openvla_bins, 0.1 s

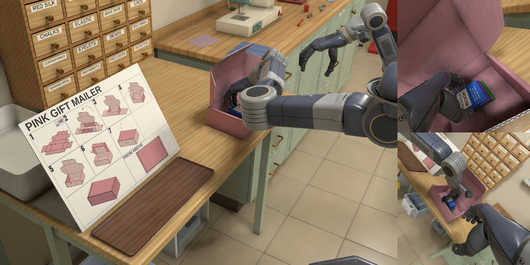R 392 -211 1381, -17 81 56, -97 -25 6, 66, tips 15 6 125, 21 87 126, 4 87 125, -12 88 122, -27 90 109. L 152 -88 1439, 0 84 54, 78 34 -53, 50, tips 14 -14 124, 22 -79 125, 5 -79 125, -13 -79 121, -27 -75 109. Base. Camera 1554, 0 -84 -54

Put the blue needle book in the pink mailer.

122 125 132 123 126 129 176 128 128 128 128 128 128 128 128 128 128 128 128 128 128 128 128 128 128 128 128 128 93 128 135 129 128 125 128 128 126 128 128 126 128 128 128 128 128 128 128
